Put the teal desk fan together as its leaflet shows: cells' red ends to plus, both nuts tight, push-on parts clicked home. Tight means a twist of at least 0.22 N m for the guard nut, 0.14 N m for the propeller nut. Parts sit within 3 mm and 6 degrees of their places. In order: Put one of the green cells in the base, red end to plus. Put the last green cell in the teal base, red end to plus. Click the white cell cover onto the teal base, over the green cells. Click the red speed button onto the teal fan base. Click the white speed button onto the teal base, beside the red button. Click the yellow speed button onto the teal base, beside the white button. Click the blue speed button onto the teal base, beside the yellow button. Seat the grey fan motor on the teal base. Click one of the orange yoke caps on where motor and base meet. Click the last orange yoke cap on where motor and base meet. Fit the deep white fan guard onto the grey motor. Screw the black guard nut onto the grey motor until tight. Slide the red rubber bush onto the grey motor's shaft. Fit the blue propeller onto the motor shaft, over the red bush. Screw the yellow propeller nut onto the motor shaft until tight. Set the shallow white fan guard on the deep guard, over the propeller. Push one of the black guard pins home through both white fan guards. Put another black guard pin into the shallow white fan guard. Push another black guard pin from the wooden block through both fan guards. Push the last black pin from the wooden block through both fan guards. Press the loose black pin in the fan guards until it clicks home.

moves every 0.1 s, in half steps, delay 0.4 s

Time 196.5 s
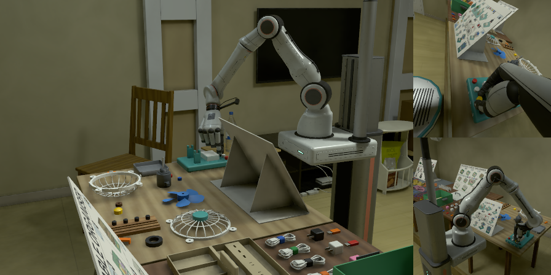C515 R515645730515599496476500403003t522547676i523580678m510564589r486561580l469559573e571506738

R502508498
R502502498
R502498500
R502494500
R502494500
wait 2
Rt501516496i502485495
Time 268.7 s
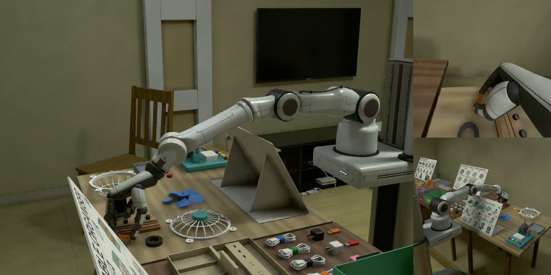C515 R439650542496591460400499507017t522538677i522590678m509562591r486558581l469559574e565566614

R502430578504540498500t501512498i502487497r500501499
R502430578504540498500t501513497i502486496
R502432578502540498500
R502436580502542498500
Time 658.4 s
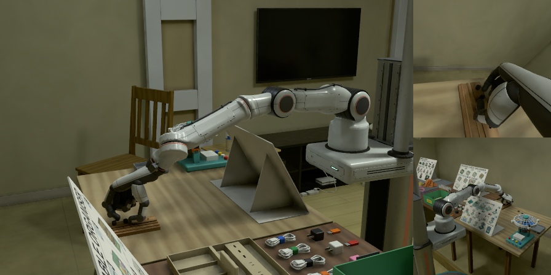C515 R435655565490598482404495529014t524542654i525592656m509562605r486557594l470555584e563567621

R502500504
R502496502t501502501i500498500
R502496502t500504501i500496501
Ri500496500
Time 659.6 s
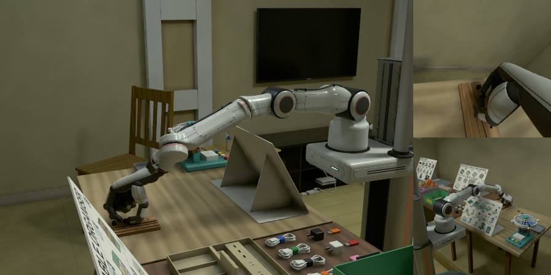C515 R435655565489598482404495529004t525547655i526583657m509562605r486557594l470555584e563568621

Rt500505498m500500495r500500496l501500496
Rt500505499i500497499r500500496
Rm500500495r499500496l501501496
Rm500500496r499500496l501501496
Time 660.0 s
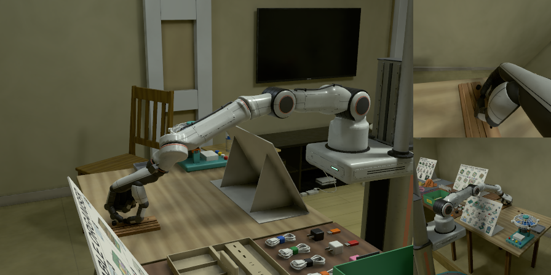C515 R435655565489598482404495529002t524547655i526580657m509562605r486557594l470555584e563568621

Rm500500496r500500496
Rm500500496r500501496l500501497
R502496502t501505498i501496498m500500496r500501497l500501497
R502488502t501508496i501493496m500501497r500501497
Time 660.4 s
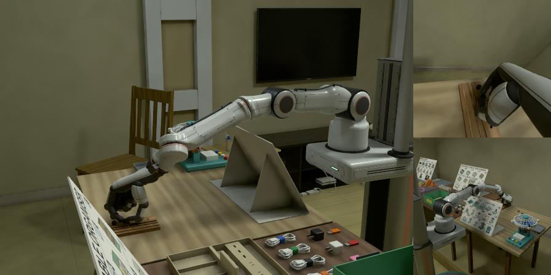C515 R435655565489598482404495529001t524549655i526580657m509562598r486557588l470556579e563568621

R502478504t502510495i502490495m500501497r500501497l500501498
R503468512500504500500m500501497l500501498
R506464523500510500500t502511496r499502498l500501498
R511454543500520500500t501508497i501493497m500501498r499502498l500501498
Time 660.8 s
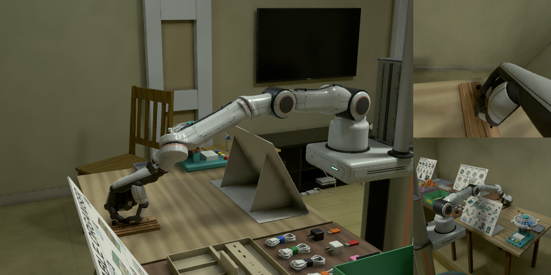C515 R435655565489598482404495529001t524549655i526580656m510562593r486557584l470557575e563568621

R516446561500530500500t501507497i501494498
R517438573500534500500t501506497i501495498r500502498
R518438580500538498500t501507497
R518436582502538498500t501508497i501493497
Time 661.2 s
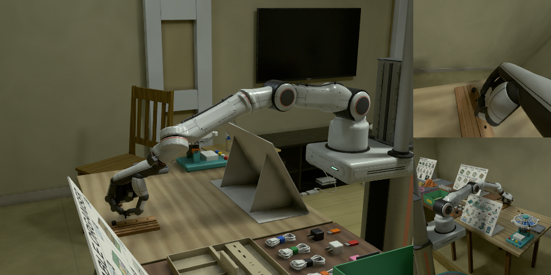C515 R435648568488598482406495534001t525549655i526579656m510563590r486559581l469559573e563562622

R518436582502540498500t501509496i501492496
R518436580502540498500t501510496i501491496
R518438582502540498500t501511495i502490495
R516442585502540498500
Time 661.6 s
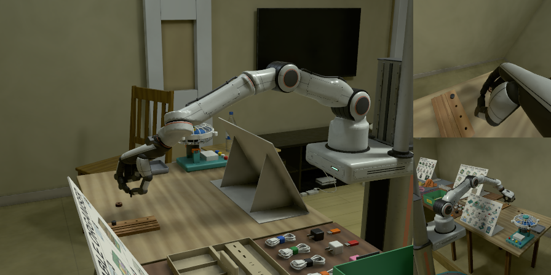C515 R438636584483597485418495557001t525549655i526580656m510564589r486561579l469559572e567546625

R516450589502540498500
R513458593502540496500
R513466595502542496500
R511472599502542498500
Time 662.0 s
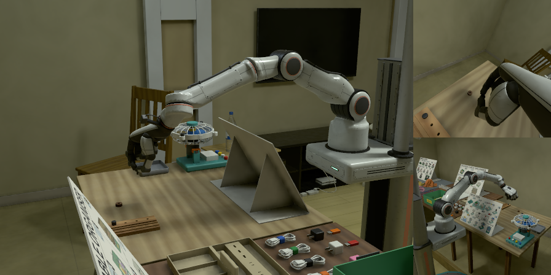C515 R442621604479597491441495581001t524549655i526579656m510564589r486561579l469559572e570535630

R509478601502540498500
R507484601502540498500
R509490601502540498500
R509492601502540498500
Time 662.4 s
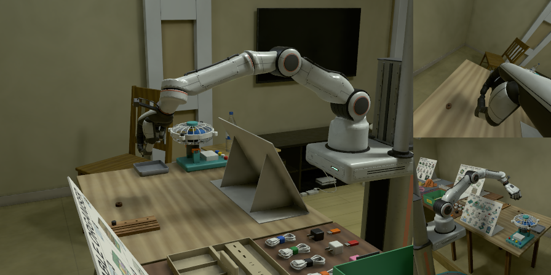C515 R444614621478597497464495593001t524549655i526579656m510564589r486561579l469559572e569534633

R509490603502540498500
R511492601500538498500
R513492601500534498500
R517492603502526498500
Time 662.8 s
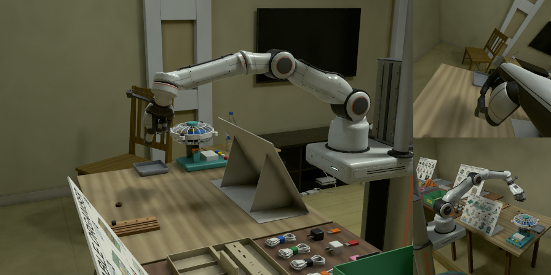C515 R445610646478598505497494600001t524549655i526579656m510564589r486561579l469559572e564538641

R523494602502520498500
R527490600500516500500
R531490599500512500500
R531490599502508498500
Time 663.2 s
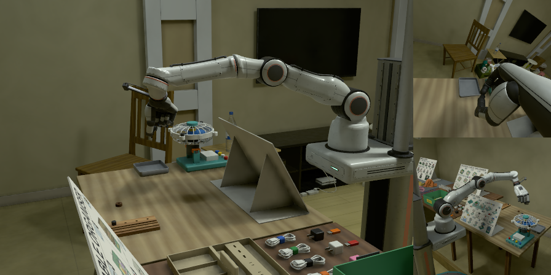C515 R447608665481598509519495598001t524549655i526579656m510564589r486561579l469559572e560544646

R531490595502506498500
R531490595502506500500
R533490597500508500500
R531494595500508500500
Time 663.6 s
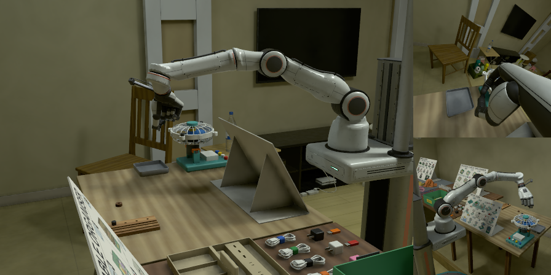C515 R453606690482598511530494595001t524549655i526579656m510564589r486561579l469559572e562535658

R529498592502506500500t502509496i502492496
R525502574502506500500i501493496
R518506551i501492496
R510512527t501511495i501491495
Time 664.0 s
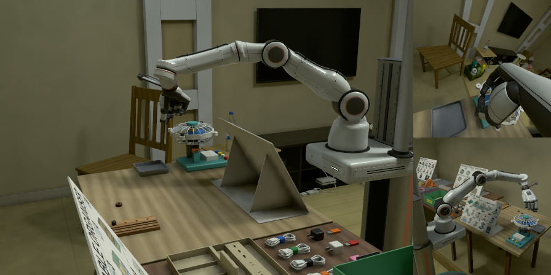C515 R459605711483598512534495594001t524549655i526579656m510564589r486561579l469559572e566528667

R505514508t501509496i501493497
R502510498t501508496i501494497
Rt501505498i501496499
hold
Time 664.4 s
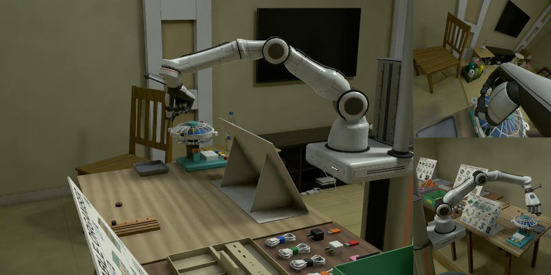C515 R463606723483598513537495593001t525549655i526579656m510564589r486561579l469559572e568527671

Ri501496498
hold
hold
hold
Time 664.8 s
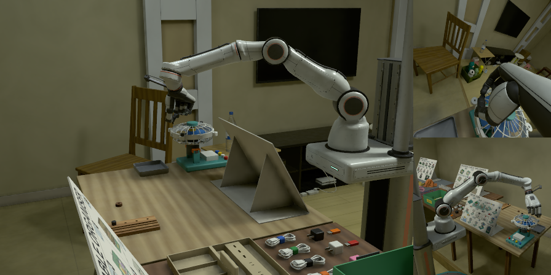C515 R463608723483598513537494593001t524549655i526580657m510564589r486561579l469559572e567527672

Rt501506497
Ri501495498
R504498498
hold
Rt501507497
Ri500494497
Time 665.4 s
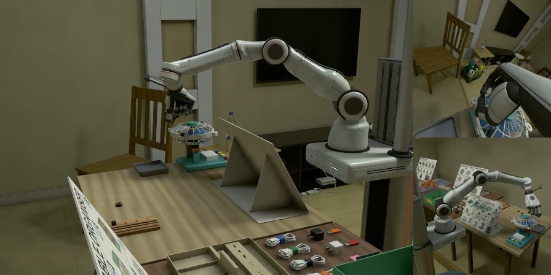C515 R463608723483598513537494593001t525549655i526580657m510564589r486561579l469559572e567527672

hold
R502498498i501494497
R496502500t501508497
R490508503
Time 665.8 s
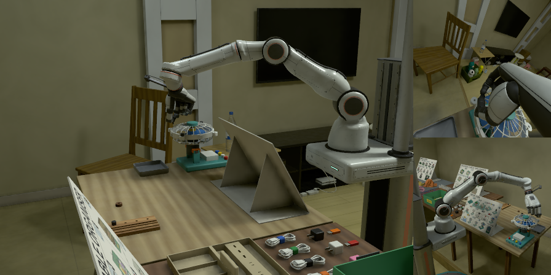C515 R463609723483598513537494593001t525549655i527580657m510564589r486561579l469559572e567527671

R488514505
R488514503
R494510502500500500500
R500508500
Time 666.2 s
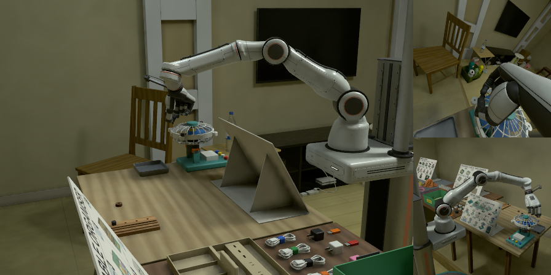C515 R462609723483598513537494593001t524549655i526580656m510564589r486561579l469559572e567527671

R502504500
R502504498
R502502498
R502502498
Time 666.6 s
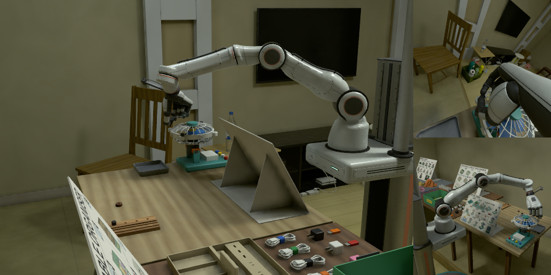C515 R459612724484598513537494593001t524549655i526580656m510564589r486561579l469559572e564532672

R502500500
hold
hold
hold
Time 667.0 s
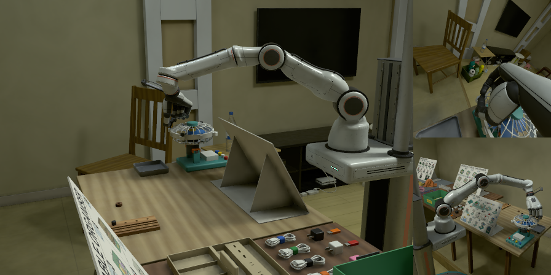C515 R459614723483598513537494593001t524549655i526580656m510564589r486561579l469559572e564532672

hold
R502500500t502511495i502491496
R502502500i502490495
R504502498t502512495
R504504498t502514494i501488494
Rt502515493i502486493
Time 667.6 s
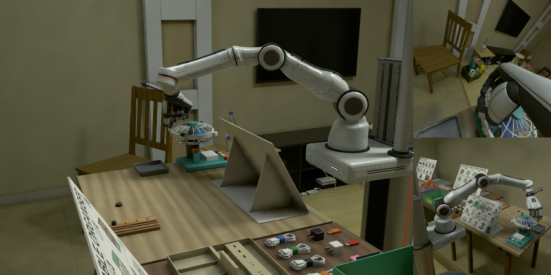C515 R459614724483598513537494593001t524549655i526580656m510564589r486561579l469559572e564532672

Rt502517492i502485492
hold
hold
hold
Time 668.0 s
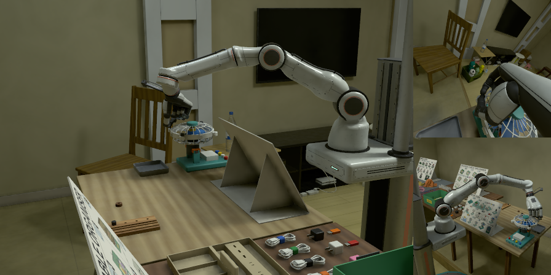C515 R459614724483598513537494593001t525550655i526580656m510564589r486561579l469559572e564532672

hold
R504500498
R504498500
R504496500
Rt502513494i502488494m500500499
R504498500t501509496i501492497
R504502500t501508496i501493497
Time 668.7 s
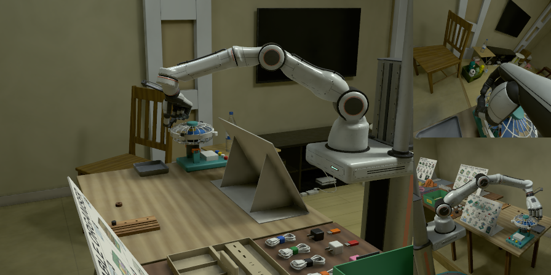C515 R459614723483598513537494593001t525550655i526580656m510564589r486561579l469559572e564532672

R502502500
R502504500t501509496i501492496
Rt502511495i502490495
Rt502513495i502489495m500500501
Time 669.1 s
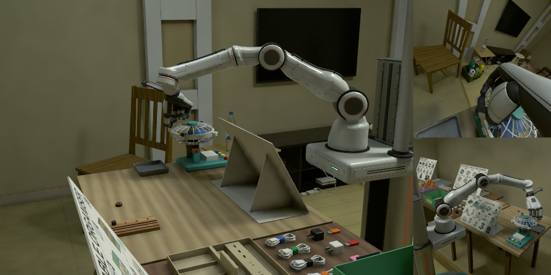C515 R460614724483598513537494593001t524550655i526580657m510564588r486561579l469559572e564532672

Rt502514494i502487494
Rt502516493i503486493
Rt502518492i503484492
hold
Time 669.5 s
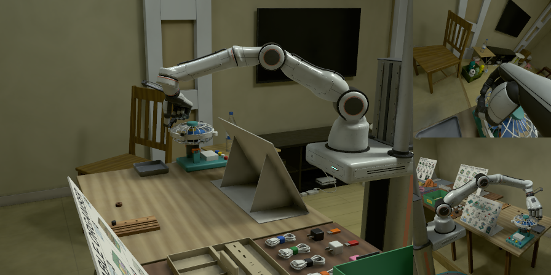C515 R460614724483598513537494593001t525550655i526580657m510564589r486561579l469559572e564532672

hold
hold
R504504500
hold
R504502500
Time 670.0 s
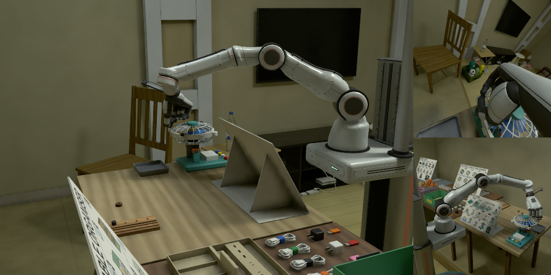C515 R460614724483598513537494593001t524550655i526580657m510564589r486561579l469559572e564532672

R504498500t503515492i503486492
Rm500500499
Rt502510495i502491495
Rt501508496i501493496
